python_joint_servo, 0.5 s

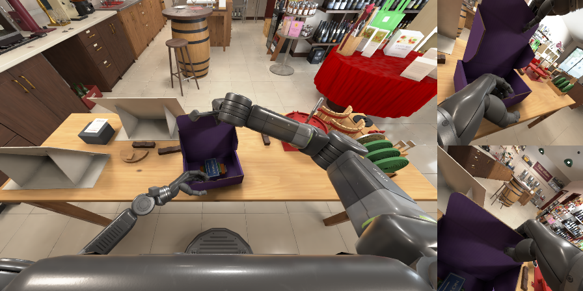R joints 66 21 -68 110 25 -88 63, 503 4 1070, 24 5 -97, 95 18 25, 0, tips 15 40 125, 20 53 125, 4 53 126, -13 54 122, -27 56 109. L joints -15 37 -24 118 82 -24 15, 304 56 909, -7 -93 -36, -100 8 -2, 45, tips 15 -17 124, 21 -77 126, 4 -77 125, -13 -77 122, -28 -79 109. Torso joints 378. Base. Head 0 52. Camera 65 0 1464, 62 0 -78, 0 -100 0
right.servo_j([1.154, 0.362, -1.183, 1.914, 0.436, -1.529, 1.105])
right.gripper.move(0.000)
right.move_thumb(0.015, 0.040, 0.125)
right.move_index(0.020, 0.053, 0.125)
right.move_middle(0.004, 0.053, 0.126)
right.move_ring(-0.013, 0.054, 0.122)
right.move_little(-0.027, 0.056, 0.109)
left.servo_j([-0.254, 0.644, -0.413, 2.053, 1.438, -0.425, 0.270])
left.gripper.move(0.045)
left.move_thumb(0.015, -0.017, 0.124)
left.move_index(0.021, -0.077, 0.126)
left.move_middle(0.004, -0.077, 0.125)
left.move_ring(-0.013, -0.077, 0.122)
left.move_little(-0.028, -0.079, 0.109)
torso.move(0.378)
base.move(0.000, 0.000, 0.000)
head.move(0.000, 0.900)

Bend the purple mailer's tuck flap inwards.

right.servo_j([1.096, 0.403, -1.235, 2.020, 0.233, -1.497, 1.181])
right.move_thumb(0.017, 0.063, 0.115)
right.move_index(0.020, 0.044, 0.121)
right.move_middle(0.005, 0.046, 0.123)
right.move_ring(-0.012, 0.050, 0.120)
right.move_little(-0.027, 0.055, 0.109)
left.servo_j([-0.254, 0.637, -0.417, 2.026, 1.525, -0.428, 0.211])
left.gripper.move(0.044)
left.move_index(0.021, -0.077, 0.125)
left.move_little(-0.029, -0.078, 0.108)
